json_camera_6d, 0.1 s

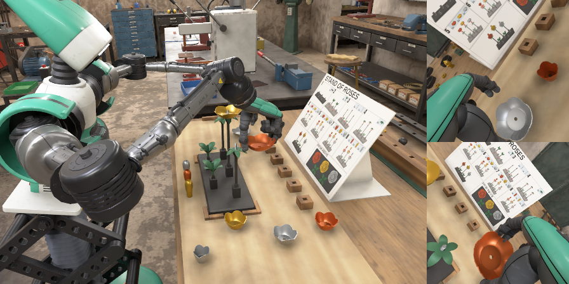R 113 -1 826, 5 90 44, 85 -27 46, 70, tips 15 5 124, 24 91 125, 6 88 125, -10 41 59, -21 40 54. L 110 -87 1360, 4 90 44, -95 -10 30, 86, tips 15 3 124, 24 -97 125, 7 -98 125, -10 -41 66, -22 -39 60. Base. Camera 598, -4 -90 -44
{"right": {"position": [0.113, -0.001, 0.826], "rotation": [-0.527, -0.349, 0.775, 0.848, -0.267, 0.457], "gripper": 0.070, "thumb": [0.015, 0.005, 0.124], "index": [0.024, 0.091, 0.125], "middle": [0.006, 0.088, 0.125], "ring": [-0.010, 0.041, 0.059], "little": [-0.021, 0.040, 0.054]}, "left": {"position": [0.110, -0.087, 1.360], "rotation": [-0.315, 0.429, -0.847, -0.948, -0.102, 0.301], "gripper": 0.086, "thumb": [0.015, 0.003, 0.124], "index": [0.024, -0.097, 0.125], "middle": [0.007, -0.098, 0.125], "ring": [-0.010, -0.041, 0.066], "little": [-0.022, -0.039, 0.060]}, "base": [0.000, 0.000, 0.000]}

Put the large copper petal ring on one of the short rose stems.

{"right": {"position": [0.110, -0.048, 0.857], "rotation": [-0.513, -0.361, 0.779, 0.857, -0.264, 0.442], "gripper": 0.055, "thumb": [0.016, 0.011, 0.124], "index": [0.023, 0.086, 0.125], "middle": [0.006, 0.086, 0.125], "ring": [-0.010, 0.041, 0.059], "little": [-0.021, 0.040, 0.055]}, "left": {"position": [0.110, -0.088, 1.360], "rotation": [-0.315, 0.429, -0.847, -0.948, -0.101, 0.302], "gripper": 0.086, "thumb": [0.015, 0.004, 0.124], "index": [0.023, -0.098, 0.125], "middle": [0.007, -0.098, 0.125], "ring": [-0.010, -0.041, 0.065], "little": [-0.021, -0.039, 0.060]}, "base": [0.000, 0.000, 0.000]}
